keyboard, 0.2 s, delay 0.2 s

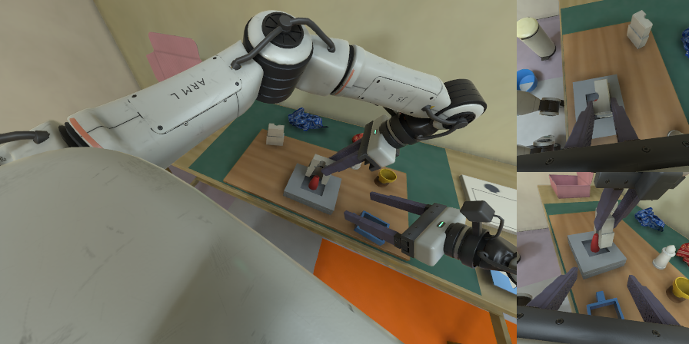R 280 420 213, -44 58 69, 84 0 54, 97. L 203 379 320, -43 87 23, 48 0 88, 30. Base. Camera 510, 0 79 62, 100 0 0

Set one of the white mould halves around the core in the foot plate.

L> x6
